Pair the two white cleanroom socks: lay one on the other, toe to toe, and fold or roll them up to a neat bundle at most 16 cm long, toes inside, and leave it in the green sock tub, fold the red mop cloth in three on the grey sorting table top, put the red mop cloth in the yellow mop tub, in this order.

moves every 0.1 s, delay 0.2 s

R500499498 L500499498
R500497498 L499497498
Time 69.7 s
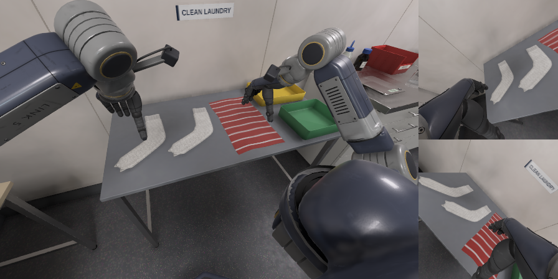C545 R540582361500600500448500586096t515488623i521606624m504606625r487607622l472604602e599582301 L454571331500600500552500414096t515512623i521394624m504394625r487393622l472396602e405541265 E468544

R500492499e499493501 L499492499e500493500
R499484499e499485501 L500485499e500485501
R499478498e500478500 L500478498e500479501
R500474498e500475501 L500474498e501477500
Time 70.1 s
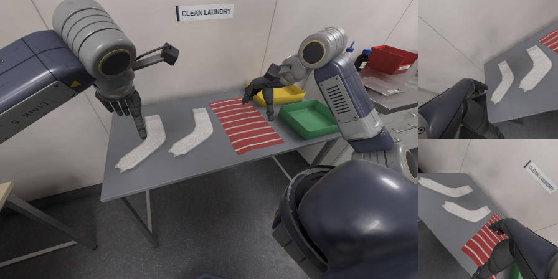C545 R540582361500600500448500586096t515488623i521606624m504606625r487607622l472604602e599581301 L454571331500600500552500414096t515512623i521394624m504394625r487393622l472396602e405541265 E468544

R500472498e499475503 L499473498e501477500
R499474498e499477503 L500475498e501477500
R499478499e499479501 L500478499e501479500
R500480499e500480500 L500480499e500481501
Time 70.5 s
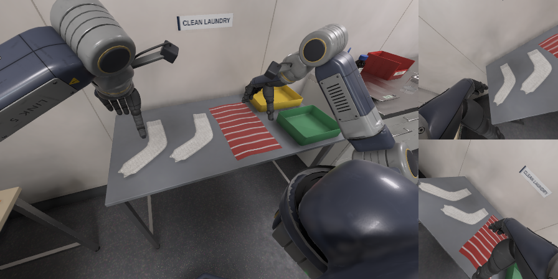C545 R540581361500600500448500586096t515488623i521606624m504606625r487607622l472604602e599582301 L454569331500600500552500414096t515512623i521394624m504394625r487393622l472396602e405541265 E468544

R500479499e500480500 L500480498e500480501
R500478498e500479500 L500478498e500479500
R500479498e500480500 L499479498e500480500
R500480498e500481500 L499480498e500481500
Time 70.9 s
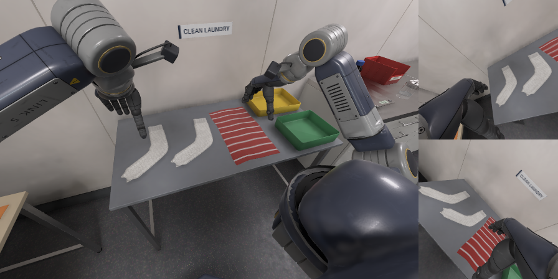C545 R540581361500600500448500586096t515488623i521606624m504606625r487607622l472604602e599582301 L454569331500600500552500414096t515512623i521394624m504394625r487393622l472396602e405541265 E468544

R499484498e499484499 L500484498e499483501
R499490498e500489499 L500491498e499489501
hold
hold
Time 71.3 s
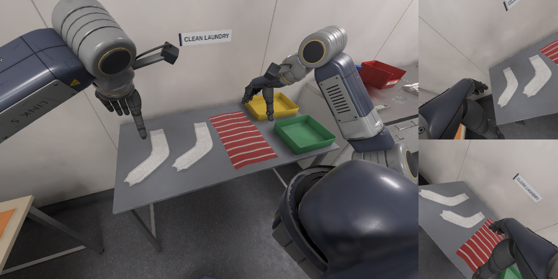C545 R540582361500600500448500586096t515488623i521606624m504606625r487607622l472604602e599581301 L454571331500600500552500414096t515512623i521394624m504394625r487393622l472396602e405541266 E468544

L499498499
hold
hold
B502499500
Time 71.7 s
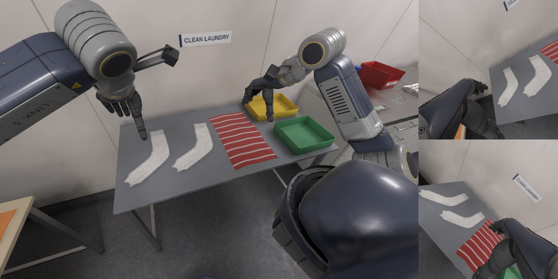C545 R540582361500600500448500586096t515488623i521606624m504606625r487607622l472604602e599581301 L454571331500600500552500414096t515512623i521394624m504394625r487393622l472396602e405541265 E468544

B508494502
B517488504
B527482505
B535477506
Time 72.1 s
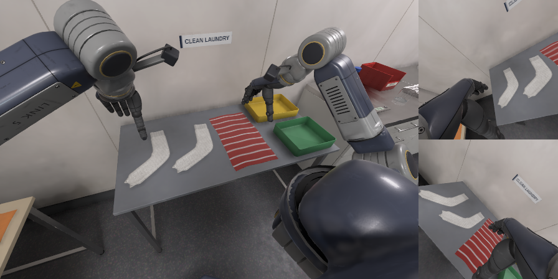C545 R540582362500600500448500586096t515488623i521606624m504606625r487607622l472604602e599581301 L454570332500600500552500414096t515512623i521394624m504394625r487393622l472396602e405541266 E468544

B542472508
B547468509
B551466510
B554464510
